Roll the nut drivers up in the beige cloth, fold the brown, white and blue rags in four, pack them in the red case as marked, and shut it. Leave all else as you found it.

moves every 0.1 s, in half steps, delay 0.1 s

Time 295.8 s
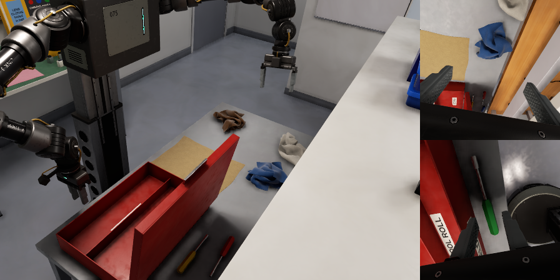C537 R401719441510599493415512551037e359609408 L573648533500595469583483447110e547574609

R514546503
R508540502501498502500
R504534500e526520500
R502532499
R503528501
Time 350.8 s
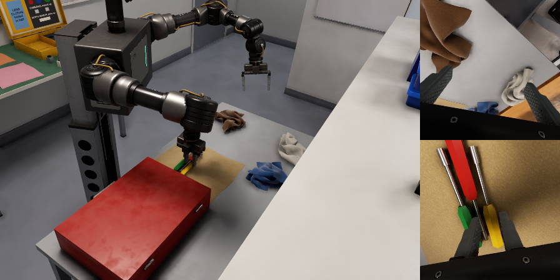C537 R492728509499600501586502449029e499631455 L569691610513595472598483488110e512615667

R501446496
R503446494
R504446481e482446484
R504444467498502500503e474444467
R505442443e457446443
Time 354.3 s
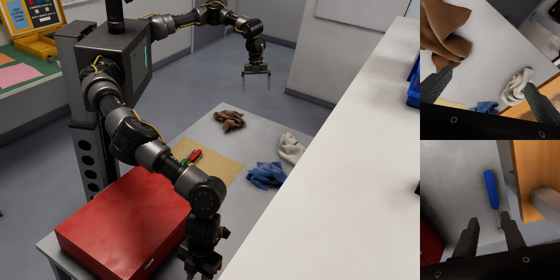C537 R504714365497599486581494442034e459627412 L569691610513595472598483488110e512616667

R503506494
hold
hold
hold
hold
R500500500
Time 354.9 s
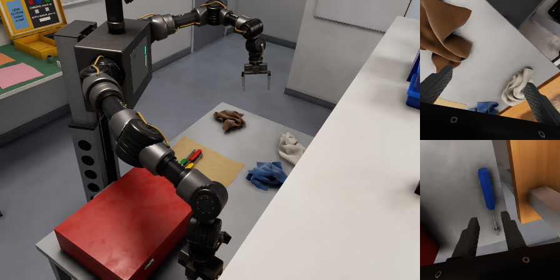C537 R504716364498599485582493443034e461630414 L569691610513595472598483488110e512616667

R500500500
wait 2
R504522503
R509542507500502500500
R511556507500502498500
R510556503
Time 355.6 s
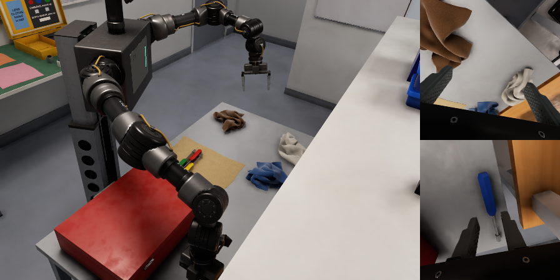C537 R505721365498599485581493442034e463633415 L569691610513595472598483488110e512616667

R506548501
R502540500
R500534498e516540514
R500528496e516536514
R500522496e512526513
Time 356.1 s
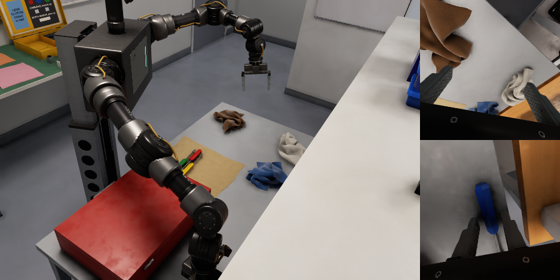C537 R507733365498599485581492442034e467643418 L569691610513595472598483488110e512616667

R500514496e507514507
Re502506504
R500502500
hold
hold
R500502500500500500466
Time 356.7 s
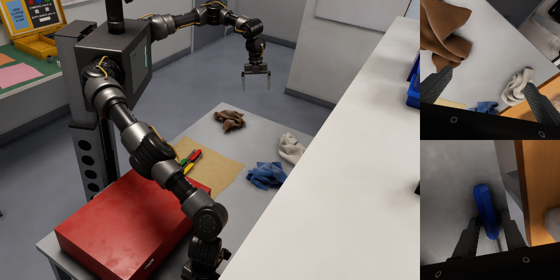C537 R506735364498599485581492442034e469646420 L569691610513595472598483488110e512616667

hold
hold
hold
hold
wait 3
R499464504
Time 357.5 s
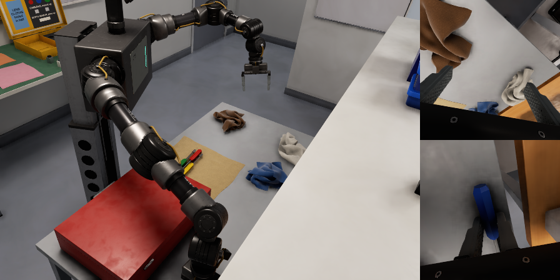C537 R506735364498599485581492442021e469646420 L569691610513595472598483488110e512616667

R499426510
R500402518
R499404528500500502500
R503420538
R508442549
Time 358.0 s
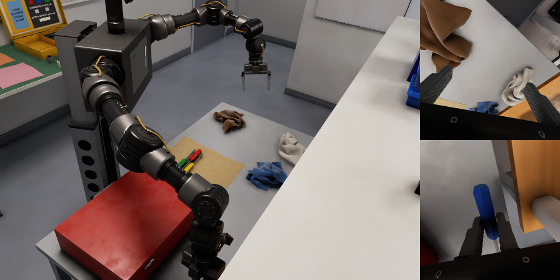C537 R506721367499599484581492442021e461633413 L569691610513595472598483488110e512616667

R514456565502498502500e479462491
R518460578e490460497
R521462592e500456504
R523464602500498502500e507458509
R526470610e516464514
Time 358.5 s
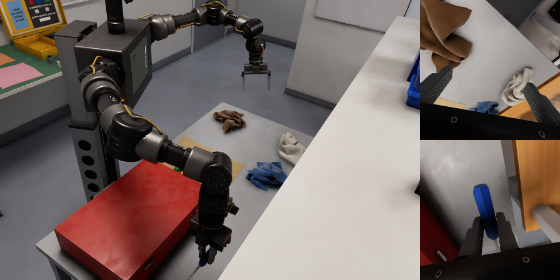C537 R510707382498599485582493443021e456622411 L569691610513595472598483488110e512616667

R524478610502498502500e525466519
R521486606e527472521
R517490605502498502500e531472524
R513494603502498502500e531472526
R511498603502498502500
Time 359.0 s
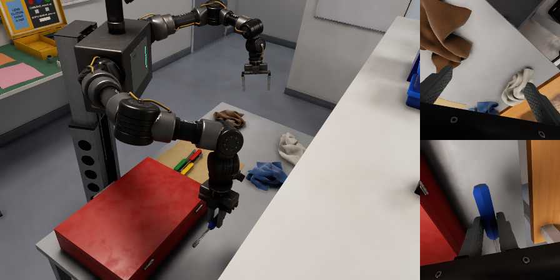C537 R516701411497599485583494444021e461614416 L569691610513595472598483488110e512616667

R509500606502498502500
R506502610e541484535
R502502615502498502500e544474543
R501500619e548478548
R499500621502498502500e551490550
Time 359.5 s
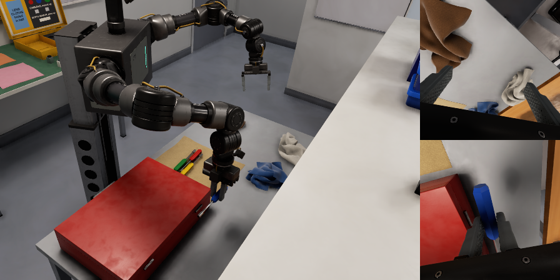C537 R518701436496599485584495445021e471609424 L569691610513595472598483488110e512616667

R497502619e551496552
R494504616502498502500e549498554
R492504614e550486566
R489504610502498500500e547478573
R489502606502496500500e543484571
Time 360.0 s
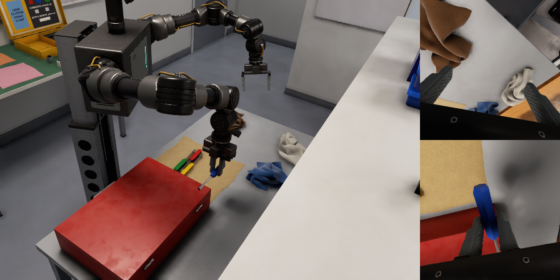C537 R517702469495599486584497447021e484606439 L569691610513595472598483488110e512616667

R488502598e538496564
R487504588502498502500
R483506577
R482506569500498502500
R481510561
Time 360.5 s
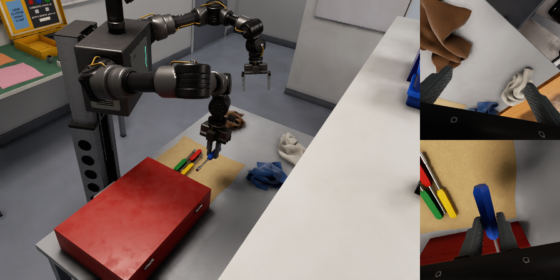C537 R514703493495599487586497448021e494605455 L569691610513595472598483488110e512616667

R479516559
R478526553
R480534551502500500500
R480542547e521530542
R479546545e520532548
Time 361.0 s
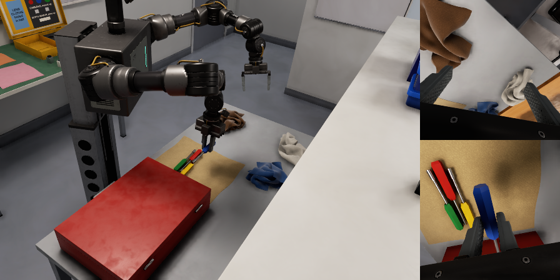C537 R509708508494599487586498449021e500609466 L569691610513595472598483488110e512616667

R481548541
R482548534
R487544524
R490540515
R493536507
